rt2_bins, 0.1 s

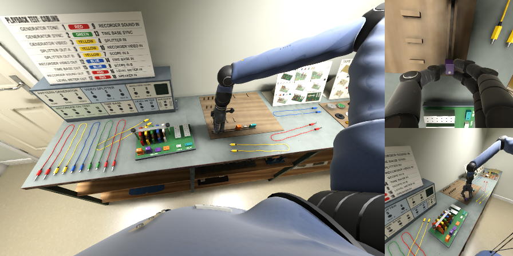R 623 -229 54, 0 0 -100, -100 -2 0, 14, tips 0 -17 175, 15 19 177, -15 19 177. Base. Head -7 52. Camera 131 -15 713, 61 -7 -79, -12 -99 0

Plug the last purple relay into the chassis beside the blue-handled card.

0 128 128 133 128 128 128 255 128 128 128 128 128 128 128 128 128 128 128 128 128 128
